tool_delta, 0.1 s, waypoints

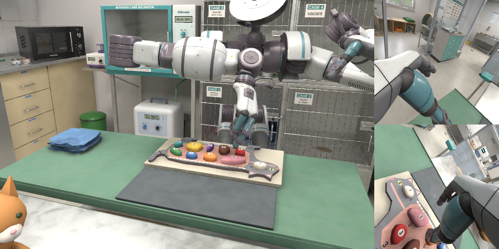R 152 364 909, -35 94 0, 1 0 -100, 46, tips 21 12 153, 21 103 155, 8 54 91. L 498 163 892, -49 66 -57, -73 5 69, 119, tips 21 13 152, 30 -130 154, 6 -130 154. Camera 473, 0 33 94, 100 0 0

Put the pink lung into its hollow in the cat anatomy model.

R469483465500500500502t500499500i500501500m500501502 L500500499
